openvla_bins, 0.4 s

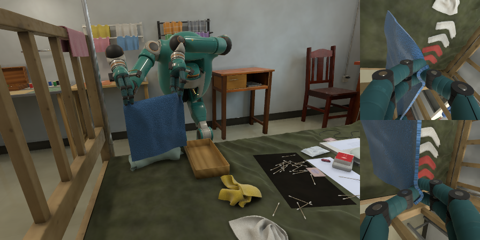R -192 -68 754, 33 88 -34, 27 -43 -86, 0, tips 0 -7 146, 12 3 147, -12 4 147. L -6 -109 828, 2 96 -27, 50 -24 -83, 0, tips 0 5 145, 12 0 145, -12 -2 147. Base. Camera 597, -6 -94 -32

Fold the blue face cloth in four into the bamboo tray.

127 127 128 128 128 129 0 128 128 128 128 128 128 128 128 128 127 128 128 127 130 127 0 128 128 128 128 128 128 128 128 128 128 128 128
